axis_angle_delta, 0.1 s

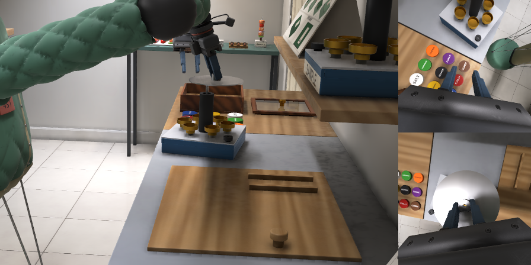R 668 259 245, 32 13 -94, 39 -92 0, 26. L 571 599 198, 12 -47 -88, -97 -25 1, 37. Base. Camera 712 -1442 547, -5 96 -27, 100 6 3

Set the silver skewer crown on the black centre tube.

right position: -2.2 4.8 0.2; rotation: 0.85 -0.48 0.20 0.2; gripper: 1.6
left position: 0.0 0.0 0.0
base: 0.0 0.0 0.0
